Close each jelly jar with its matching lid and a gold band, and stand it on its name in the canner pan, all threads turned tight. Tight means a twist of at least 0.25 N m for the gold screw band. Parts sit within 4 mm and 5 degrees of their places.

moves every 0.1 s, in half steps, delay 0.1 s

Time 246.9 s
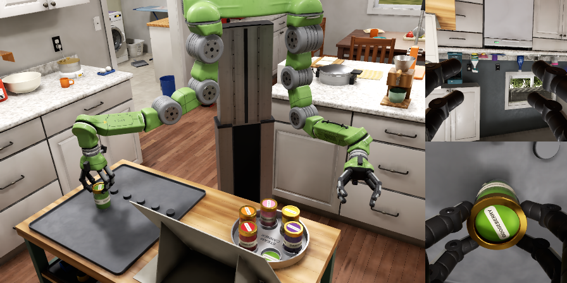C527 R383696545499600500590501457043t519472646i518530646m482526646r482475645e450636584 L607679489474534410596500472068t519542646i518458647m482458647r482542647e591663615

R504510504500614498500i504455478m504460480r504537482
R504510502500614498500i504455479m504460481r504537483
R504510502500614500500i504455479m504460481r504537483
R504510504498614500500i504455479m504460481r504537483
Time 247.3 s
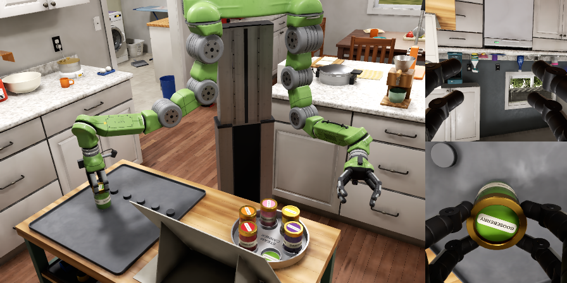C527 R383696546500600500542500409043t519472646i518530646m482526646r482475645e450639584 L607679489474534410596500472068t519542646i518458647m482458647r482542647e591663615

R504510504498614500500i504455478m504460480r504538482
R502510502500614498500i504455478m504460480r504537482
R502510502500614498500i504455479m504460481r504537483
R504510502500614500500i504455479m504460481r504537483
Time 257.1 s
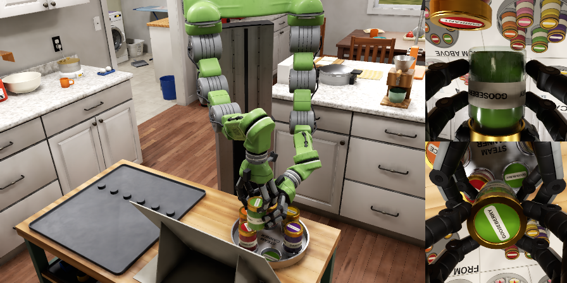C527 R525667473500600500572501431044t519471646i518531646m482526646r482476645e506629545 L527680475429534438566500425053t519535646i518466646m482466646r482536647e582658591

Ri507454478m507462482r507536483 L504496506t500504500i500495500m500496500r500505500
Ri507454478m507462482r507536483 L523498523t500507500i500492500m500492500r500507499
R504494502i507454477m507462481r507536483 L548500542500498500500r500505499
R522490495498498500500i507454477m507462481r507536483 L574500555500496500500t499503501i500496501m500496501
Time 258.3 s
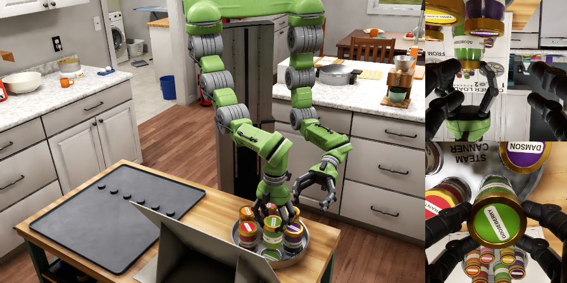C527 R536682468500600501580500439044t519471646i518531646m482526646r482476645e512629541 L574679489448534421584500445068t518542646i518458647m482458647r482542646e589664614

Ri507454477m507462482r507536483 L612496503500470500500
Ri507454477m507462482r507536483 L612498503500470500500
R498496502i507454477m507462482r507536483 L610496501500472498500
Rt498534485i507454477m507462482r508536483 L594498502500476498500
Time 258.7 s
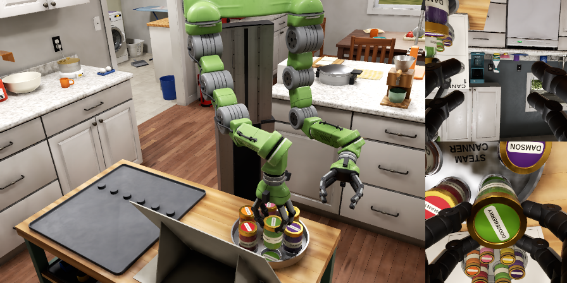C527 R536682468500600500580500439044t519471646i518531646m482526646r482476645e512629541 L594679489463534414592501461068t518542646i518458647m482458647r482542646e590664615

Ri507454477m507462482r508536483 L572496501500480500500
Ri507454477m507462482r508536483 L540498502500486500500
Ri507454477m507462482r508536483 L516496503
Ri507454477m507462482r508536483
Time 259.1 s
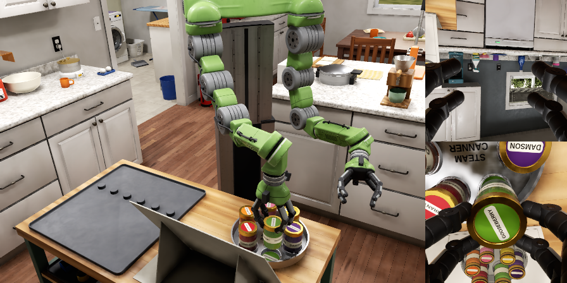C527 R536682468500600500580500439044t519471646i518531646m482526646r482476645e512629541 L607679489473534410596500471068t518542646i518458647m482458647r482542646e591664615

Ri507454477m507462482r508536483
Ri507454477m507462482r508536483
Ri507454477m507462482r508536483
Ri507454477m507462482r508536483 L498498500
Ri507454477m507462482r508536483 L496500500
Ri507454477m508462482r508536483
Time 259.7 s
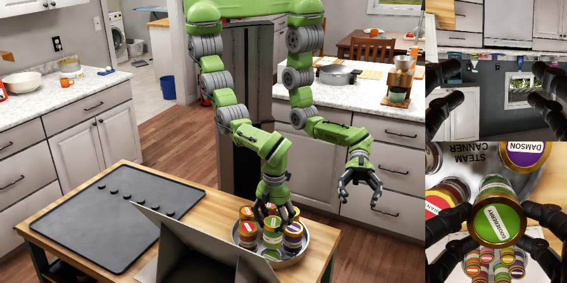C527 R536682468500600500580500439044t519471646i518531646m482526646r482476645e512629541 L607679489473534410596500472068t518542646i518458647m482458647r482542646e591663615

Ri507454477m508462482r508536483
Ri507454477m508462482r508536483
Ri507454477m508462482r508536483
R498504502i507454477m508462482r508536483
R496522502i507454477m508462482r508536483
R494536502i507454477m508462482r508536483
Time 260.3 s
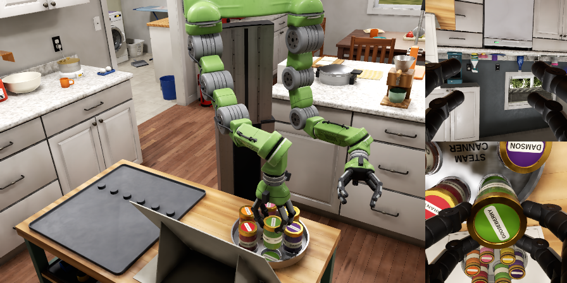C527 R536683468500600500580500439044t519471646i518531646m482526646r482476645e512629541 L607679489474534410596500472068t518542646i518458647m482458647r482542646e591664615

R494538504500498500500i507454477m508462482r508536483
R494532502i507454477m508462482r508536483
R496526504i507454477m508462482r508536483
R498520504i507454477m508462482r508536483
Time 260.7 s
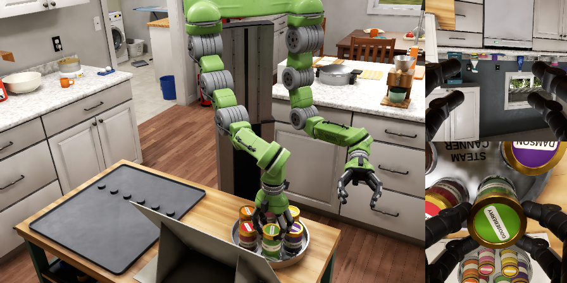C527 R535691468500600501580500440044t519471646i518531646m482526646r482476645e511630541 L607679489474534410596500472068t518542646i518458647m482458647r482542646e591664615

R500518504i507454477m508462482r508536483
R500514504i507454477m508462482r508536483
R498508502i507454477m508462482r508536483
R498504504i507454477m508462482r508536483
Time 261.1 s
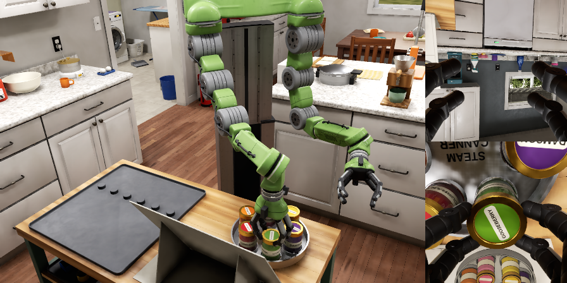C527 R535695468500600501580500440044t519471646i518531646m482526646r482476645e511631542 L607679489474534410596500472068t518542646i518458647m482458647r482542646e591664615

Ri507454477m508462482r508536483
Ri507454477m508462482r508536483
Ri507454477m508462482r508536483
Ri507454477m508462482r508536483
R500500502t499520494i503472491m503477493r503521493
R500500504t500502500i500497500m500498500r500502500
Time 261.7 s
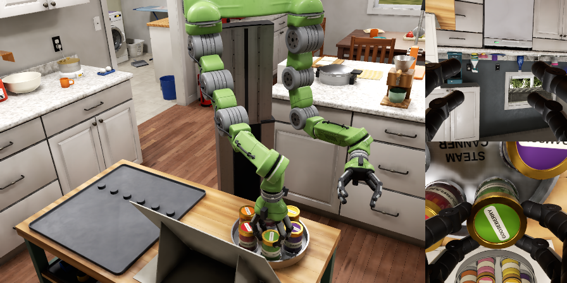C527 R535696468500600500580500440044t519471646i518531646m482526646r482476645e511631542 L607679489473534410596500472068t518542646i518458647m482458647r482542646e591663615

Rt500499500i500501500m500501500r500499500
R498498504t500499500i500501500m500501500r500499500
Rt499498500i500501500m500501500r500499500
R500498504i500501500m500502500r500498500
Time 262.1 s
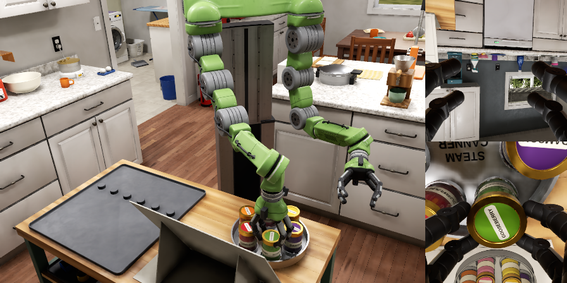C527 R535696468500600500580500440050t519468647i518534646m482528646r482474646e511631542 L607679489473534410596500472068t518542646i518458647m482458647r482542646e591663615

Rt499492500i500507500m500510500r500488500
R500496504t500486499i500513500m500518500r500481500
Rt500490500i500510500r500482500
Rt500496500i500504500m500508500r500491500
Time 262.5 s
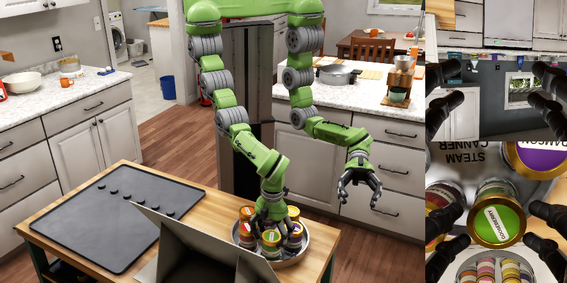C527 R536696468500600500580500440072t518456646i518544647m482542646r482458646e511631542 L607679489473534410596500472068t518542646i518458647m482458647r482542646e591664615

R498488502i500499500m500501500r500499500
R498468502
R498442506
R496420510
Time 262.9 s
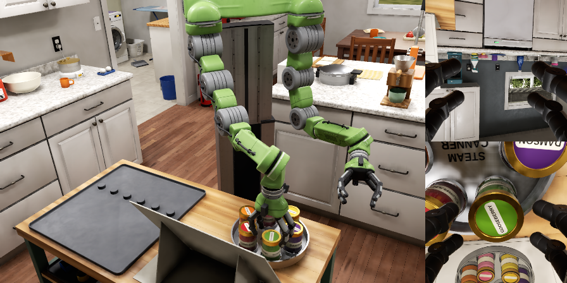C527 R535690468500600500580500440071t518456647i518543647m482544646r482456646e511631542 L607679489473534410596500472068t518542646i518458647m482458647r482542646e591664615

R493410520
R486410537
R479428559
R472456579e482514553 Le502502496
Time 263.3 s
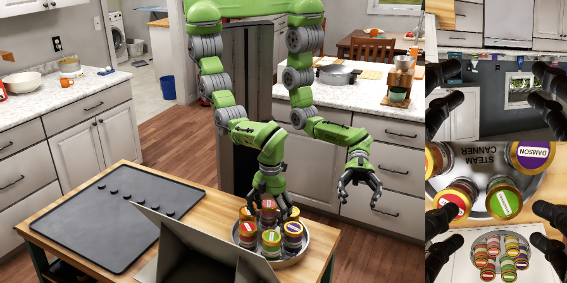C527 R533673475500600499580499440071t518457647i518543647m482544646r482457646e510632546 L607679489473534410596500472068t518542646i518458647m482458647r482542646e591664615

R470484583e479510565 Le502504496
R475496573e479504559 Le502504496
R482500549e486500539 Le502504496
R491502524e495498514
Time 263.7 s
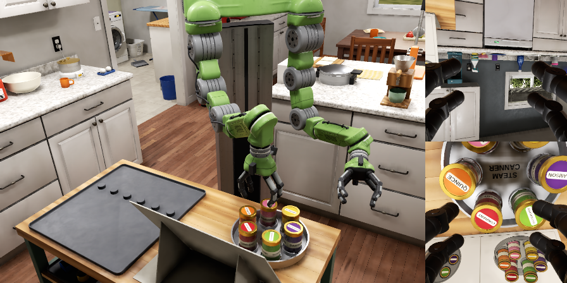C527 R529670489501600499580499440071t518457647i518543647m482544646r482457646e506635558 L607679489473534410596500472068t518542646i518458647m482458647r482542646e591664615

Re500496502
hold
hold
hold
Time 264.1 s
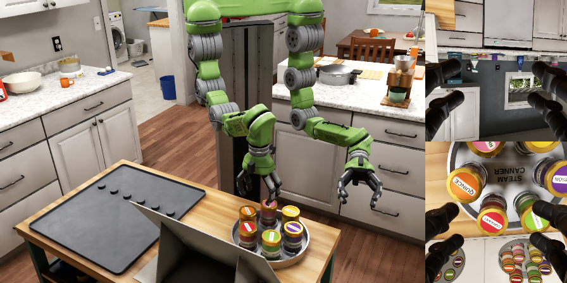C527 R528671489500600500580500440071t518457647i518543647m482544646r482457646e505634559 L607679488473534410596500472068t518542646i518458647m482458647r482542646e591664615

hold
hold
R498498504
hold
R498500502
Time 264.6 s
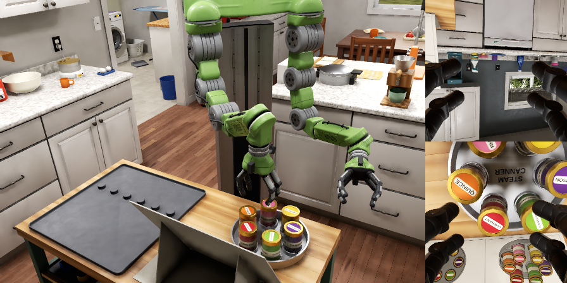C527 R528671490500600500580500440071t518457647i518543647m482544646r482457646e505634559 L607679489473534410596500472068t518542646i518458647m482458647r482542646e591664615

hold
hold
hold
hold
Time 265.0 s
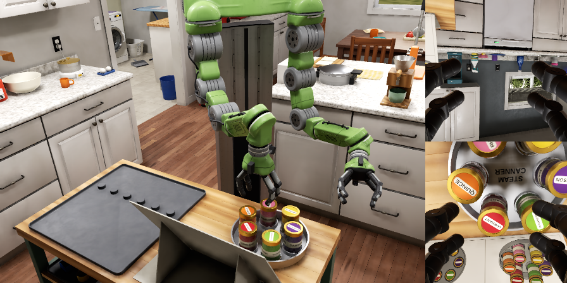C527 R528671489500600500580500440071t518457647i518543647m482544646r482457646e505634559 L607679489473534410596500472068t518542646i518458647m482458647r482542646e591664615

hold
hold
hold
hold
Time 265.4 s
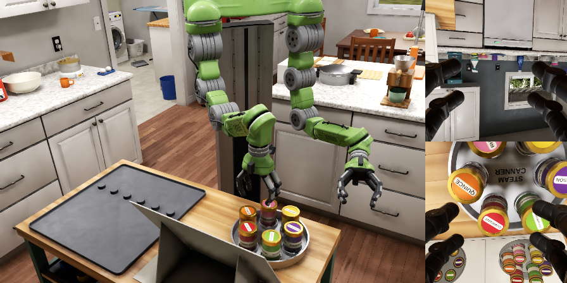C527 R528671490500600500580500440071t518457647i518543647m482544646r482457646e505634559 L607679489473534410596500472068t518542646i518458647m482458647r482542646e591664615

done
